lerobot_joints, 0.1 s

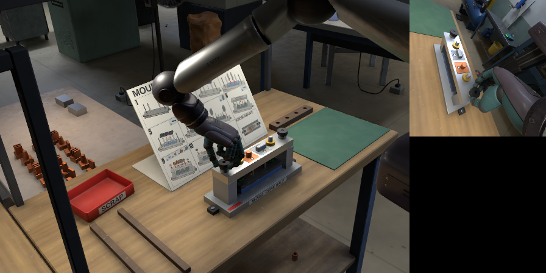R joints -15 78 38 57 133 -95 -3, 521 225 130, 0 0 -100, -56 -83 0, 20, tips 15 28 124, 24 64 125, 6 62 125, -10 43 56, -22 42 51. Torso joints 879. Base. Camera -211 664 702, 76 -41 -50, -50 -87 -6
{"j1.pos": -15.1, "j2.pos": 77.9, "j3.pos": 38.2, "j4.pos": 56.9, "j5.pos": 132.7, "j6.pos": -95.1, "j7.pos": -2.7, "grip.pos": 21, "thumb_x.pos": 15.2, "thumb_y.pos": 27.9, "thumb_z.pos": 124.0, "index_x.pos": 23.7, "index_y.pos": 64.2, "index_z.pos": 124.9, "middle_x.pos": 5.7, "middle_y.pos": 61.9, "middle_z.pos": 125.1, "ring_x.pos": -9.8, "ring_y.pos": 43.2, "ring_z.pos": 56.1, "little_x.pos": -21.9, "little_y.pos": 41.7, "little_z.pos": 50.7, "t1.pos": 878.9, "forward.pos": 0.0, "left.pos": 0.0, "turn_left.pos": 0.0}

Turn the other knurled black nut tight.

{"j1.pos": -15.4, "j2.pos": 77.8, "j3.pos": 38.0, "j4.pos": 57.2, "j5.pos": 131.2, "j6.pos": -94.9, "j7.pos": -4.9, "grip.pos": 6, "thumb_x.pos": 15.7, "thumb_y.pos": 34.4, "thumb_z.pos": 122.5, "index_x.pos": 23.2, "index_y.pos": 60.6, "index_z.pos": 124.4, "middle_x.pos": 5.7, "middle_y.pos": 59.4, "middle_z.pos": 124.5, "ring_x.pos": -10.0, "ring_y.pos": 42.6, "ring_z.pos": 56.0, "little_x.pos": -21.6, "little_y.pos": 41.7, "little_z.pos": 50.6, "t1.pos": 879.0, "forward.pos": 0.0, "left.pos": -0.1, "turn_left.pos": 0.0}
